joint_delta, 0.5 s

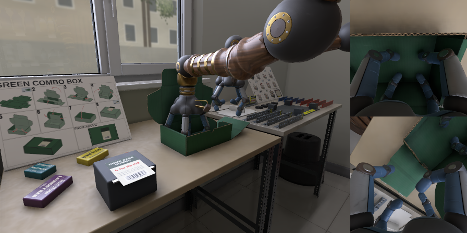R joints 54 29 -90 93 32 -89 39, 589 -132 866, 1 9 -100, 100 -2 1, 103, tips 0 -62 179, 34 0 132, -3 60 179, -34 0 132. L joints -21 11 7 77 -2 -88 -33, 597 105 780, -1 1 -100, -68 73 2, 71, tips 0 48 178, 45 1 178, 0 -43 177, -46 0 178. Torso joints 578. Base. Camera 57 583 1067, 76 -59 -26, -62 -79 -1

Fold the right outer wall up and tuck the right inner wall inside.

R496503497496496493500499t500500500i500500501m500498500r500500500 L504496502482509531494509t500501501i505499502m500492503r496501502 B500500500
